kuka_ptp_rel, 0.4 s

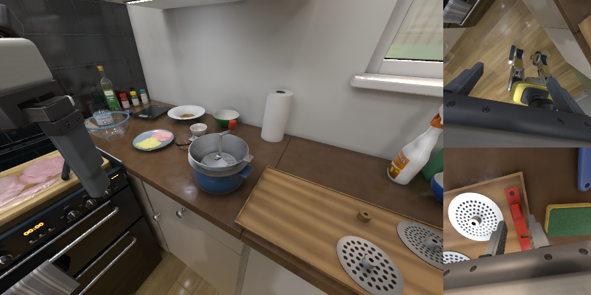R joints 122 111 -113 93 -101 98 -162, 247 -605 989, 0 0 -100, -57 -82 0, 36. L joints 143 53 -95 126 -42 101 -104, 249 177 1232, 0 0 -100, 0 -100 0, 110. Torso joints 463. Base. Camera 128 -4 1355, 82 -4 -57, -4 -100 0

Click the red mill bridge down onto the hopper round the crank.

R: PTP_REL {A1 -1.41, A2 -0.10, A3 -3.47, A4 -0.72, A5 0.27, A6 -4.88, A7 0.05}
